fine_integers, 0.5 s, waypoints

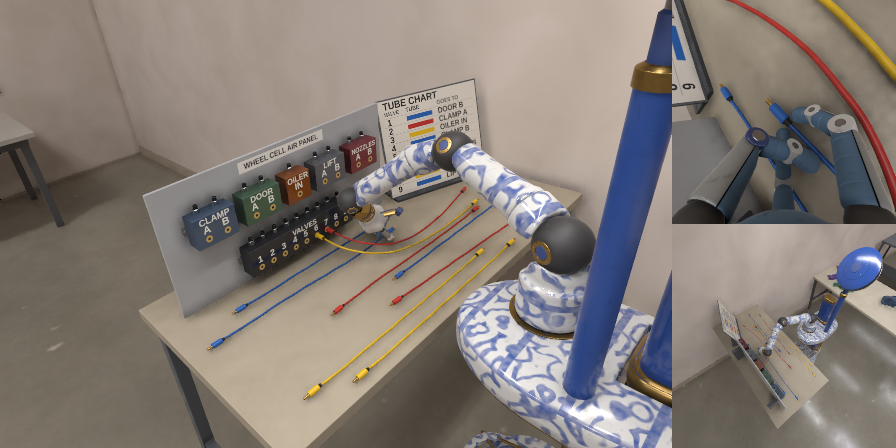R 646 -162 18, 6 -67 -74, -5 74 -67, 27, tips 0 28 102, 17 8 145, -16 8 146. Base. Camera -201 795 814, 65 -57 -51, -69 -71 -9
64554,-16158,1765,-1126,28957,-11082,2714,0,2809,10207,1663,823,14539,-1620,799,14588,0,0,0

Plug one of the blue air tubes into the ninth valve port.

64537,-16271,1299,-1145,28994,-11073,180,0,2801,10212,701,862,14361,-113,434,13984,-19,-5,0
